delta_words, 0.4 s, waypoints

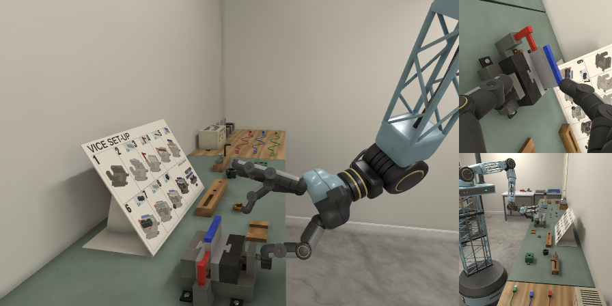R 61 274 460, -90 43 -8, -40 -75 53, 64, tips 0 -44 176, 30 125 157, 0 44 178, -30 124 157. Base. Camera 401, 0 26 96, 100 0 0

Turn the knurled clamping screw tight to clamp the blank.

R right 9 up 3 tipaway 1 open 4t500496500i500500500m500500500r500500500 B500500500
